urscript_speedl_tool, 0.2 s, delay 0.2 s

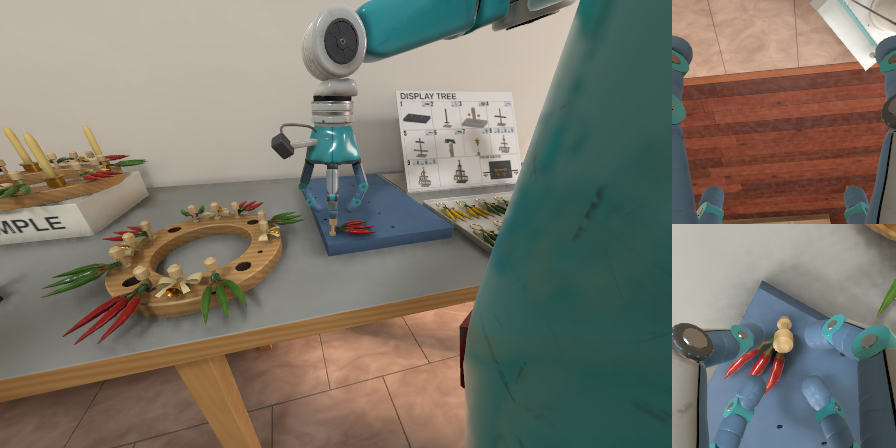R -4 154 351, 0 100 0, 1 0 100, 38, tips 0 -25 123, 26 0 123, 0 26 123, -26 0 123. L -390 -102 -230, 0 100 0, 60 0 80, 126, tips 0 73 123, 73 0 123, 0 -73 123, -73 0 123. Base. Head -53 29. Camera 236, 0 48 88, 100 0 0

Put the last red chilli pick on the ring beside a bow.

speedl(in_tool([0.000, 0.003, 0.049, 0.00, 0.00, 0.00]), a=5) # right
rq_move(212) # right
set_thumb([0.000, 0.021, 0.003]) # right
set_index([-0.019, 0.000, 0.000]) # right
set_middle([0.000, -0.026, -0.001]) # right
set_ring([0.020, 0.000, 0.003]) # right
speedl(in_tool([0.000, 0.000, 0.000, 0.00, 0.00, 0.00]), a=5) # left
rq_move(0) # left
set_thumb([0.000, 0.000, 0.000]) # left
set_index([0.000, 0.000, 0.000]) # left
set_middle([0.000, 0.000, 0.000]) # left
set_ring([0.000, 0.000, 0.000]) # left
set_base([0.000, 0.000, 0.00])
set_head([0.00, 0.00])
